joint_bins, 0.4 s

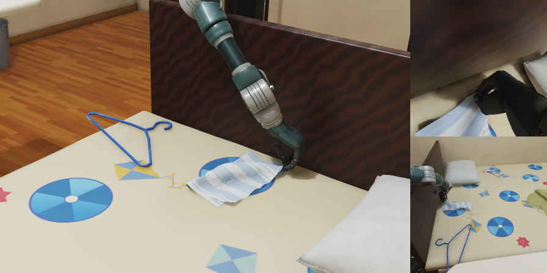R joints 69 12 -124 44 -34 36 102, 580 -8 25, -5 -9 -99, 17 98 -10, 0, tips 17 51 119, 21 59 125, 4 56 124, -13 53 122, -27 55 109. Torso joints 514. Camera 1916 -428 805, -88 13 -46, 14 99 2

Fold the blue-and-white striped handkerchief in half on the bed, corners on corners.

128 128 128 128 128 128 128 64 126 101 136 129 143 132 128 138 130 128 136 128 128 136 128 128
